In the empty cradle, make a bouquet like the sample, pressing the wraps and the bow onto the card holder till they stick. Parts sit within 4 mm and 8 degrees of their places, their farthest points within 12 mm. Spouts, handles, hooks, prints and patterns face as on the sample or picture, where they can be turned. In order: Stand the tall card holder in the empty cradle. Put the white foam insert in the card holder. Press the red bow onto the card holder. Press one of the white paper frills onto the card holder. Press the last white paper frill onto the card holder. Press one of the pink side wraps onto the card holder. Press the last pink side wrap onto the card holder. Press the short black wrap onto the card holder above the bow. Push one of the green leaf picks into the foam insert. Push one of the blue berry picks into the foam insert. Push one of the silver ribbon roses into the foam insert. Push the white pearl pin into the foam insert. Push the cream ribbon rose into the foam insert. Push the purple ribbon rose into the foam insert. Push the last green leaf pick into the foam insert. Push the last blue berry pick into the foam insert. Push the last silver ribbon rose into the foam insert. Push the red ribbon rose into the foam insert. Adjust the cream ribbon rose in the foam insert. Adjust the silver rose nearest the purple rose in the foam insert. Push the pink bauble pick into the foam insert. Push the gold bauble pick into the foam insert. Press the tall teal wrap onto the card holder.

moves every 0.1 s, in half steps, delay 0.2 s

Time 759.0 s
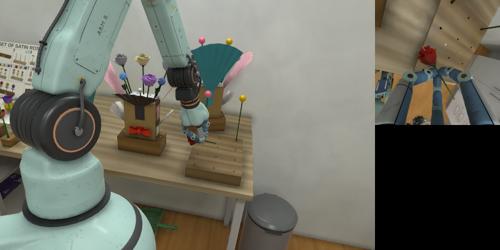C529 R523621450528595514594476475003t500491645i510505646m492504645e472487412

R513490495480468501500
R512492496480468501500
R513494498480468501500
R511496499481468503500
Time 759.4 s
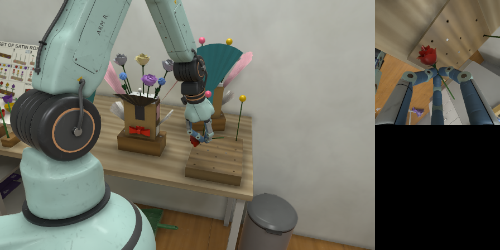C529 R526619448527596507596473499003t500491645i510505646m492504645e472487411

R510496502482468505500
R509496504482468505500
R509498504483466506500
R508500507484466508500
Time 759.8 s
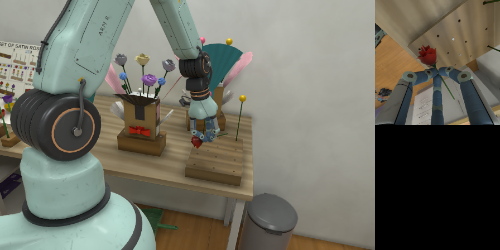C529 R528617447524597498593477529003t500491645i510505646m492504645e474488412

R509500509484468508500
R509502509486468507500
R509504509487468509500
R508504512486466512500
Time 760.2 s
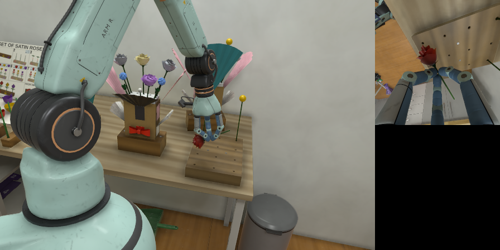C529 R530617448520598492583488554003t500491645i510505646m492504645e476490414

R509506513486466512500i493496497m502501500
R511508512488468513500
R512508514488468513500i494496497
R513510516491466513500
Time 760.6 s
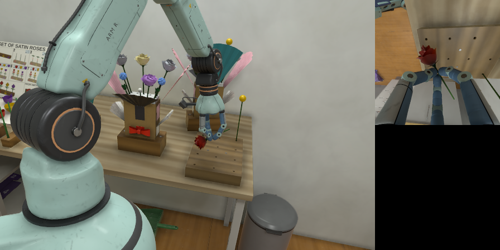C529 R532618451515598486567501574003t500491645i510505646m492504646e479494417

R513514516491466513500
R514514515489466514500
R514516515492468515500
R517520516493468517500
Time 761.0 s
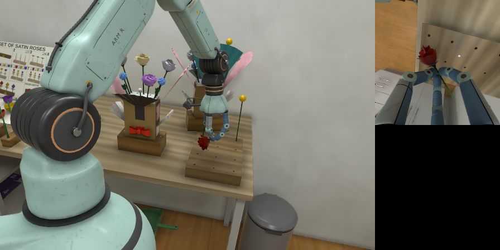C529 R534620454509598481546513588004t500491645i510505647m491505646e484499421

R517520516493468517500
R517522516495468516500
R517524516496468518500
R516526514497468517500
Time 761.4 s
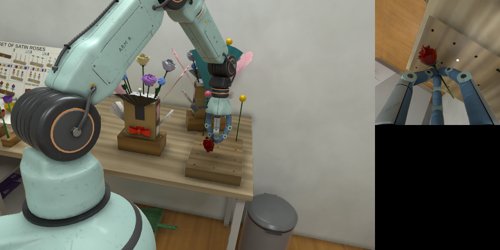C529 R538624457501597476520523595004t500491645i510505647m491505646e489507425

R515526512497470517500
R514522511498474514500
R511518508499480512500
R506512504499488507500
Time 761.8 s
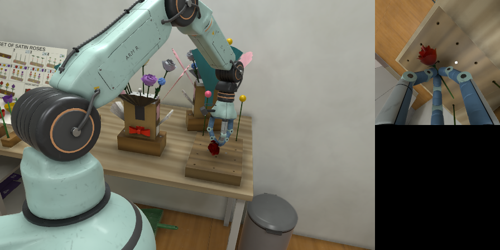C529 R541629460494596473494526596004t500491645i510505647m491505646e495516429

R504508503500492504500
R503504501
R501502502501498502500
hold
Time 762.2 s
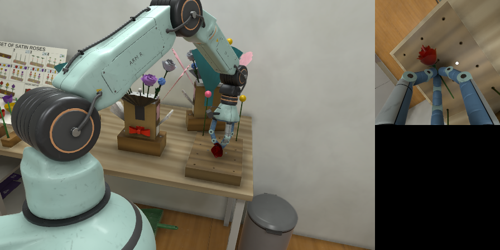C529 R543632461491596472482526595004t500491645i510505647m491505646e498521430

R500500500
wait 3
R500502500
R500504500
R500508500500498500500
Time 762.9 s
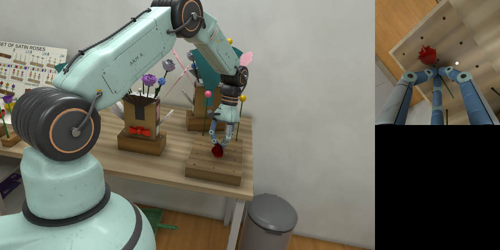C529 R543633462490596472481526595004t500491645i510505647m491505646e498522430

R500510500500496500500
R499512498
R499510498500498500500
R500508500
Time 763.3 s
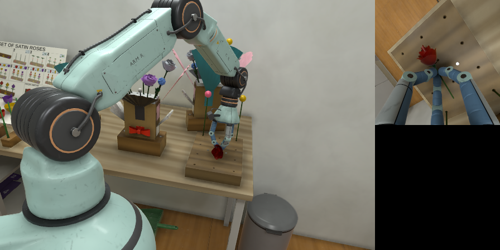C529 R543634461491596472480526594004t500491645i510505647m491505646e498523430

R500506500
hold
hold
hold
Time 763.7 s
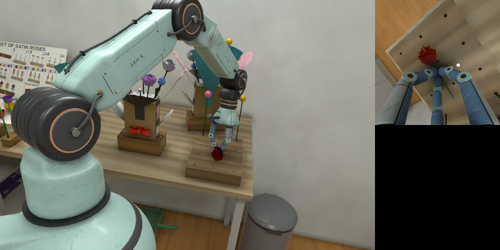C529 R543636461491596472478526594004t500491645i510505647m491505646e498524431

Rt500501499i497498498m501500499
Rt500501500i499500500m501500500
Rt500498500i502501500m498501500
Rt500495500i504502500m496503500
hold
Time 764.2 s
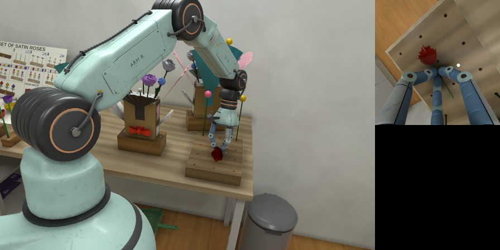C529 R543636461491596472478526594004t500490645i510505647m491504646e498524431

Rm496502500
Rt500498501m498502501
Ri501501500m498501501
Rt500498501
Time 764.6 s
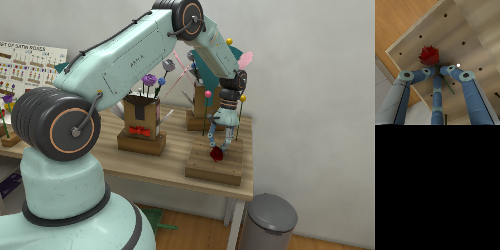C529 R543636461491596472478526594012t500486645i513507647m488507646e498524431

hold
hold
hold
hold
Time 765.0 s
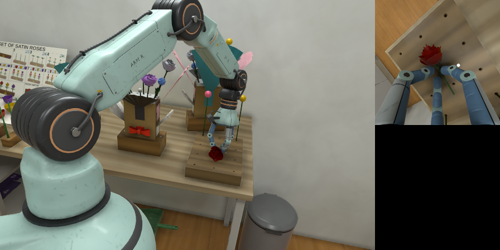C529 R543636461491596472478526594016t500484646i514508647m486508647e498524431

hold
R500490504t500488500i510506500m490506500
R503476510t500479500i518511500m482511500
R505462513m483510500
R504456512502502499500
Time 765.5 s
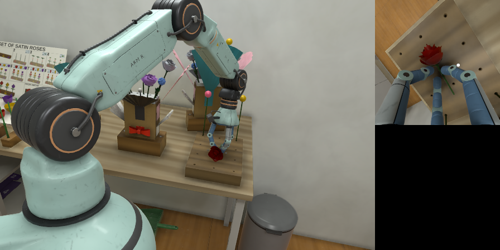C529 R543635462491596472478526594021t500481647i516509647m484509647e498523431

R500462504505508502500
R496474496511514504500
R493484486516522505500
R488490481517528507500
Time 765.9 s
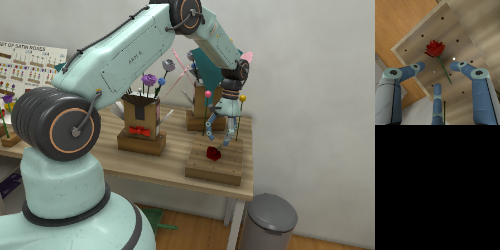C529 R543628464491596473480525595057t500463647i532519647m468518647e497519429

R489492479519530506500
R489494479519532506500
R490496480519532506500
R493496481518530504500
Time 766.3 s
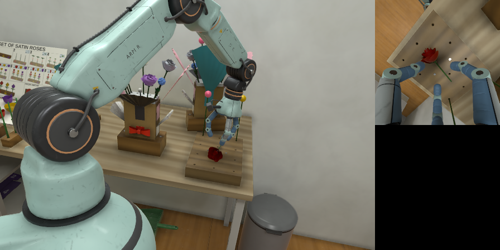C529 R541625461483598487496513599059t500463647i532519647m467519647e498512423

R494494483518530504500
R496494484518532504500
R500496487518532504500
R499496489518532504500
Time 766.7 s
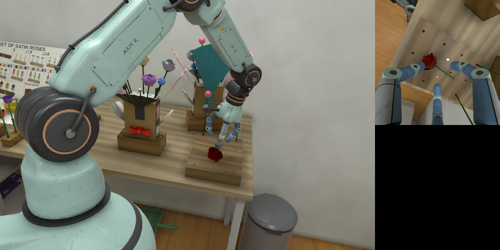C529 R539623457479597508522497597059t500463647i532519647m467519647e498505416

R499494489519532506500
R499494489517532507500
R499496489516532505500
R497498490518532504500
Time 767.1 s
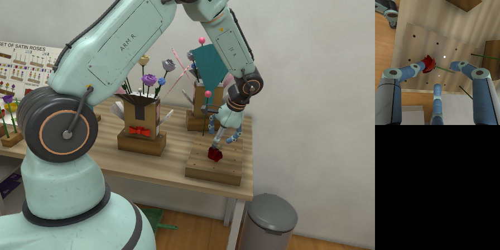C529 R538622455480594526546486588059t500463647i532519647m467519647e498500411

R496498493519532506500
R496498493517532507500
R494500492517530507500
R489502492519532506500
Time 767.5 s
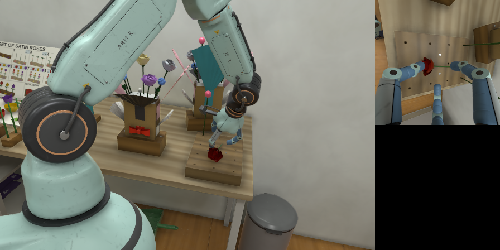C529 R538621454484589543566477571059t500463647i532519647m467519647e498497406

R488504490518532504500
R487504488515532503500
R488506486515534503500
R489510483514534502500
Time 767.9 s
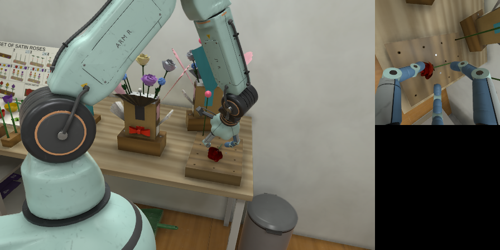C529 R536622453493582557582473550059t500463647i532519647m467519647e498496404

R494514479511534499500
R496518475507534496500
R498520479503528496500
R502520486501520497500
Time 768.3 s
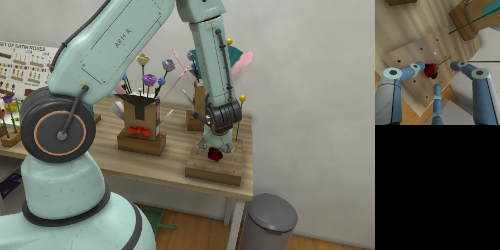C529 R535623449508575565592470524059t500463647i532519647m467519647e498495403

R504518494501512497500
R503516501499508498500
R501512502
R501506502
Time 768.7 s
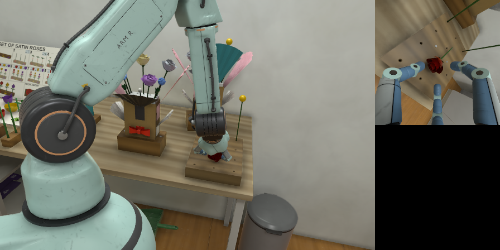C529 R535627446520574564594467509059t500463647i532519647m467519647e499497405

hold
hold
hold
hold
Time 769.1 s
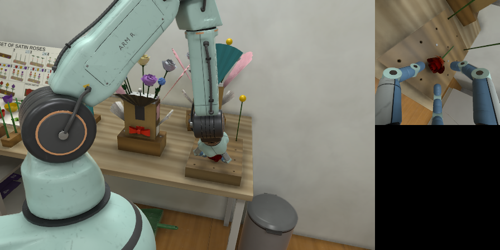C529 R536629446521574563594467507059t500463647i532519647m467519647e500499406

hold
R501508511502502499500
R503516519502504499500
R503522528500504500500
R505526531500504500500
R506524524500504500500
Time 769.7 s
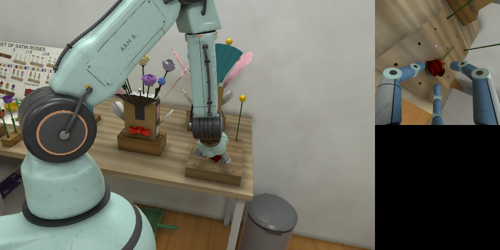C529 R536631448523574564594467505059t500463647i532519647m467519647e500500408

R505516515
R501508506
hold
hold
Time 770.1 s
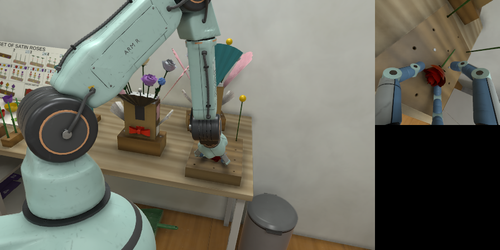C529 R537636453524574563594467503058t500463646i532519647m467519647e501505413

hold
Rt500511501i490494500m511494500
R500502500
Rt500512500i489493500m511493500
R501502497t500502499i497498499m503498499
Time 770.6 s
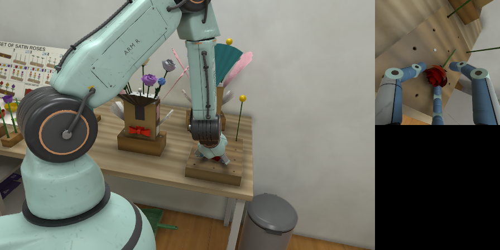C529 R537636453524574563594467503048t500469647i528517647m472517647e501505413

Rt500501498i498499498m502498498
hold
Rm502499499
hold
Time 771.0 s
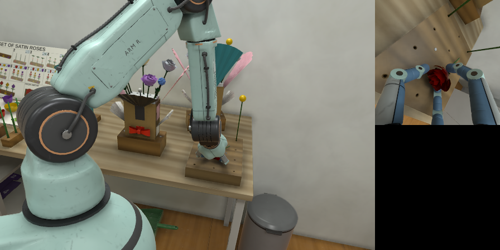C529 R537636453524574563594467503039t500473646i524514646m476514647e502505413

Ri499499500
Rm502499499
hold
Rt500501500
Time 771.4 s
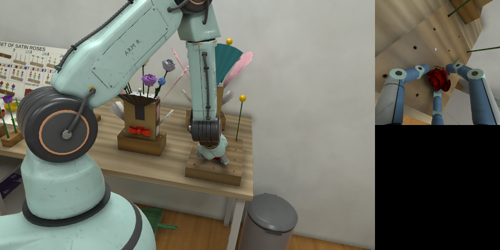C529 R537636453524574563594467503039t500473646i524514646m476514646e502505413

hold
hold
R500496500499502503500m501499500
R500492500498504505500t500501500
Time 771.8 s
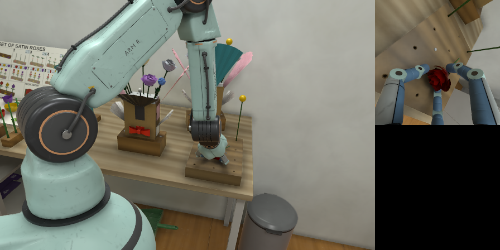C529 R537636453524574563594467503039t500473646i525514646m476514646e502505413

R501484502496506509500
R500478504492510515500i499500500m501500500
R500474504492514520500
R499472503490514521500
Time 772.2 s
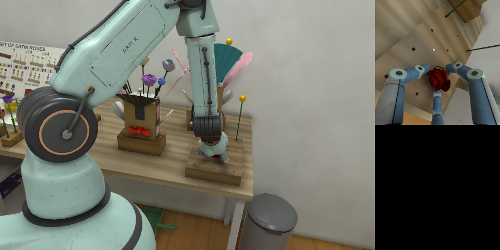C529 R537634453522577560596472500039t500473646i524514646m476514646e500503412

R502470504489516523500
R503468505491516522500
R502470504489516523500t500500499
R502474504489518523500
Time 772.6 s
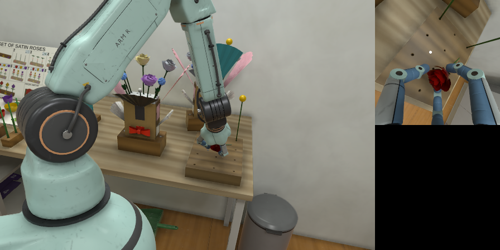C529 R537628454515584552599488491039t500473646i524514646m476514646e494497410

R502476504489518523500
R502478504490518525500t500502500m502499499
R502480504490518525500
R502486504488516524500i498499499
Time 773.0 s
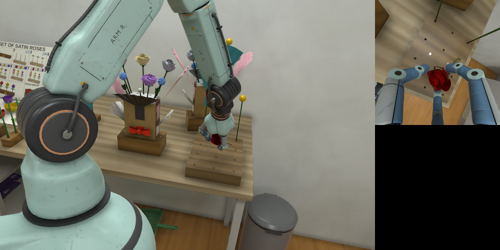C529 R537622454506589544598504479039t500472646i524514646m476514646e491493408

R502488504488516524500t500501500m501499500
R502490504489518523500
R501492502490518525500i499499500
R499492503490518525500
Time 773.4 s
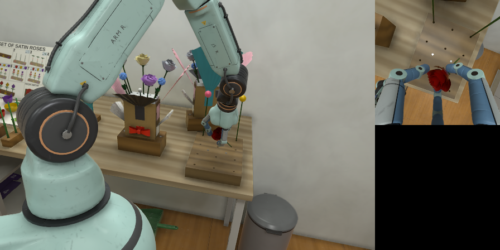C529 R537619455495593536592519466039t500473646i524514646m476514646e491493407

R502492504489516523500
R502492504489516523500
R502492504489518523500
R502492504490518525500
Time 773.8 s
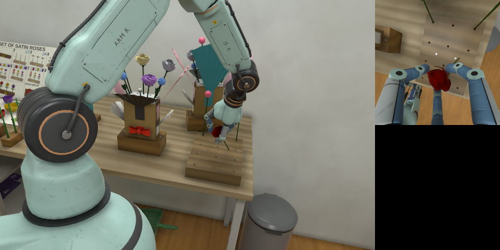C529 R537617455484594531584530454039t500473646i524514646m476514646e494496408

R504492503490516525500
R504492504489516523500
R503492505489516523500
R500492504489516523500
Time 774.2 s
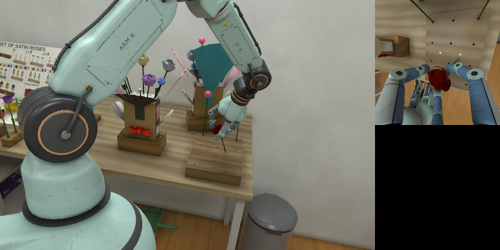C529 R537615456469591526568541439039t500473646i524514646m476514646e498500409

R502492504489518523500
R502492504491518522500
R502494504491516522500i498500500
R503494501492514520500
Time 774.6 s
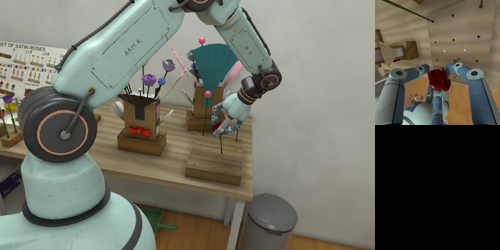C529 R537613457456587523552545428039t500473646i524514646m476514646e503505410

R503496501493512517500
R501496502496508513500m502500500
R499498503497506508500
R498498501498504505500i499499499
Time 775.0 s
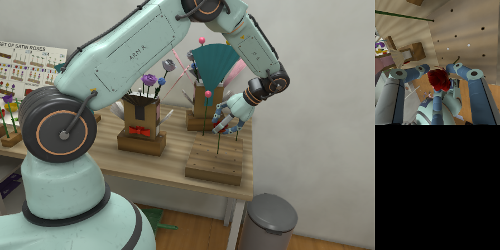C529 R537612457448582523539547421039t500473646i524514647m476514646e507509411

hold
hold
Rm501499499
hold
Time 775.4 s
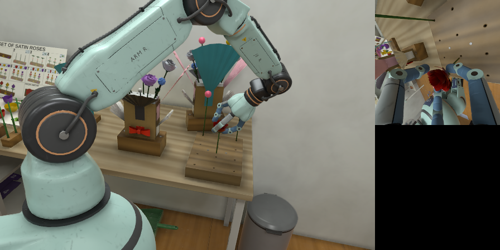C529 R537611457445580523534548419039t500473646i524514646m477514647e509511411

hold
hold
hold
R501504502499502503500
R501510502
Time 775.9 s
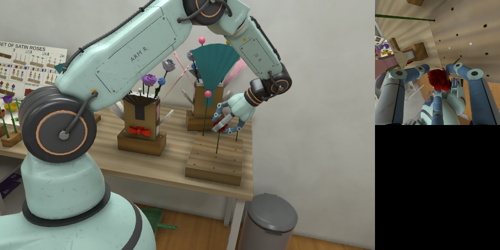C529 R537611457445580524534548419038t500473646i524514646m476514646e509511411

R500512500
R500512500
R500512500
R500510500
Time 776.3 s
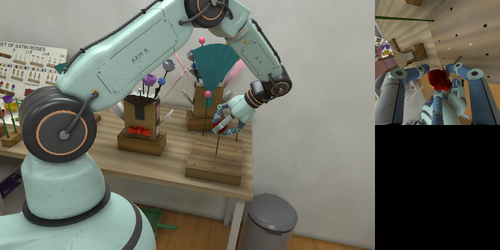C529 R537613457444579524533548419038t500473646i524514646m476514646e509512411

R500510500
R499510498
R500510500
R500510500
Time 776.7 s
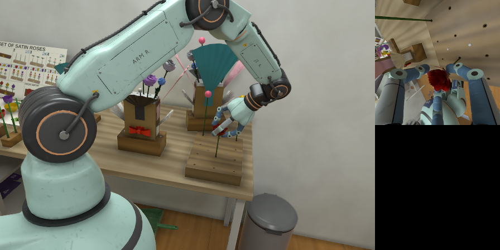C529 R537615458444579524533548419038t500473646i524514646m476514646e510514412

R500506500
hold
hold
R500504500
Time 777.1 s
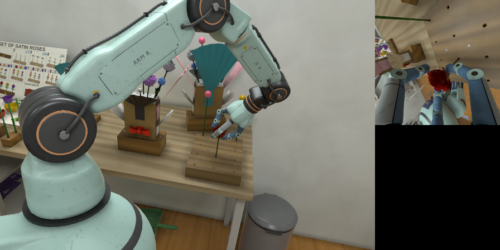C529 R537617457444579524533548419038t500473646i524514646m476514646e511515412

R500510500
R500514500
R500518500
R500518500
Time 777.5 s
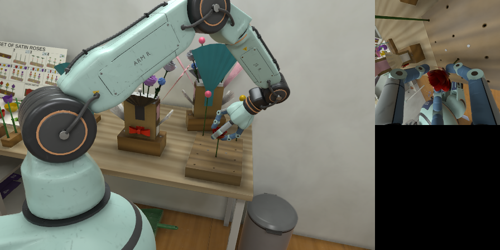C529 R537619457444579524533548419038t500473646i524514646m476514646e511515412

R500518500
R500514500
R500510500
R500506500
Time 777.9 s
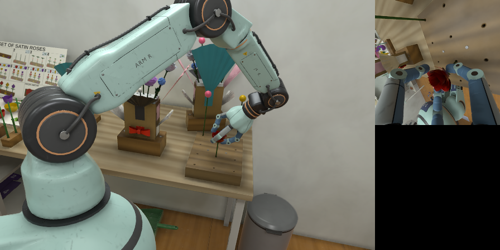C529 R537622457444579524533548419038t500473646i524514646m476514646e512517413

R500504500
hold
hold
hold
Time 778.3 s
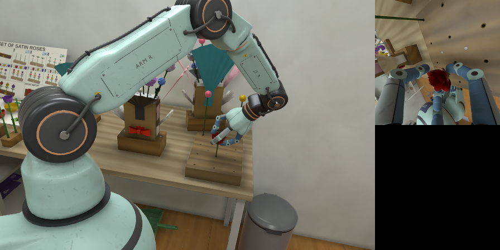C529 R537624457444579524533548419038t500473646i524514646m476514646e513518413

Rm500499500
Rt500499500i499500500m501500500
Rt500498500i502501500m498501500
Rt500495500i504502500m496502500
Rt500491500i509505500m492505500
Rt500492500m493504500
